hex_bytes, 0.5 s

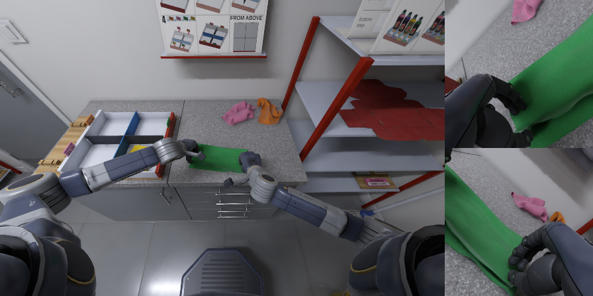R 90 610 378, -3 94 34, -10 -34 94, 5, tips 15 37 124, 23 56 125, 6 57 125, -10 40 66, -22 39 59. L -133 610 420, 1 100 3, -21 4 -98, 28, tips 15 -25 124, 24 -69 126, 7 -69 125, -10 -40 66, -22 -39 60. Base. Head 0 52. Camera 634, 0 79 61, 100 0 0

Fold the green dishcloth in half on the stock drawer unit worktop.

800800800800800800F298008008008008008008008008008008008008008008007FE801839800800800B0E800800800800800800800800800800800800800800800800800800800800
